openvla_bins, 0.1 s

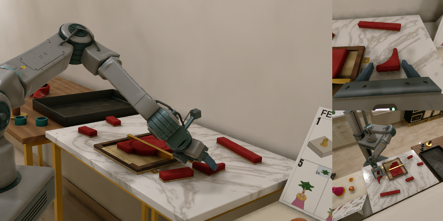R 109 153 1264, 52 53 67, 68 22 -70, 81. Base. Camera 515, 4 -96 -27

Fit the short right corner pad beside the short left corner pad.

128 128 128 128 128 128 155 128 128 128
